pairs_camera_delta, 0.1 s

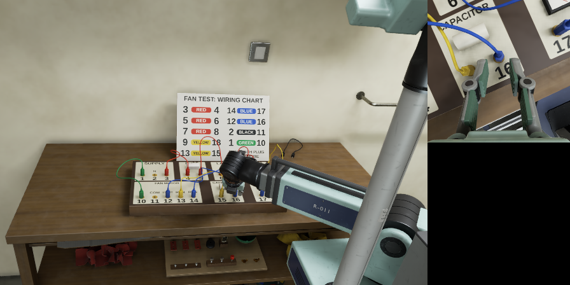R 76 173 1341, 7 45 89, 97 20 -17, 28. Base. Camera 884, 9 -87 -49

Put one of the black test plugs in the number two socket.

position x=-7 y=-34 z=-56 rotation rx=-0.7 ry=+1.7 rz=+0.9
